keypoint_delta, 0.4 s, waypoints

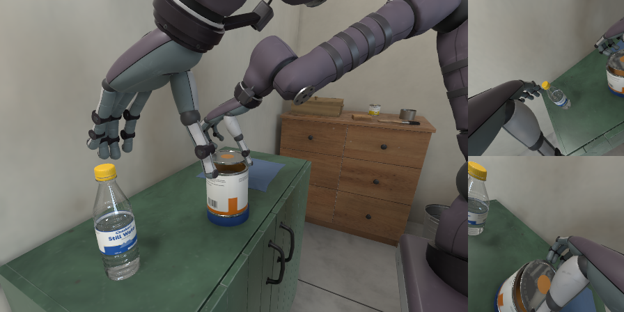R -28 210 570, -1 100 5, -90 -3 43, 97, tips 14 -29 135, 22 80 119, 4 87 127, -13 78 121, -31 68 103. L -82 112 295, 0 100 0, 88 0 -47, 114, tips 15 20 138, 22 -128 134, 4 -131 139, -14 -129 132, -32 -120 113. Camera 373, 0 34 94, 100 0 0

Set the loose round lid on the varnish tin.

R500512500496500502504500499t500501501i500500500m500497500r500500500l500500501 L500501500t500500500i500500500m500499500r499500500l500499499
